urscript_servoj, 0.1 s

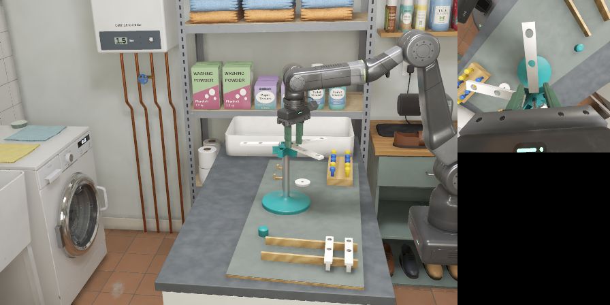R joints -7 28 67 -1 84 -132, 581 -7 250, 0 -1 -100, 66 75 -1, 40. Torso joints 454. Base. Camera 544 1570 819, 15 -92 -36, -99 -14 -4
servoj([-0.1166, 0.4957, 1.1692, -0.0100, 1.4739, -2.3059])
rq_move(163)
set_torso([0.454])
set_base([0.000, 0.000, 0.0000])

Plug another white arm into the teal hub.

servoj([-0.1628, 0.4719, 1.1457, -0.0098, 1.5258, -2.0368])
